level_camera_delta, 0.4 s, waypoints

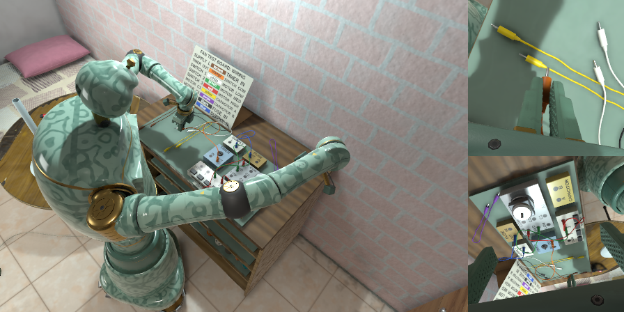R 247 771 558, -27 92 28, -73 -1 -68, 110. L -178 1006 985, -19 98 9, 45 0 89, 9. Base. Camera 1948, 6 77 63, 100 -7 0

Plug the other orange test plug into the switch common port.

R500500500 L584469418466543457491 B500500500
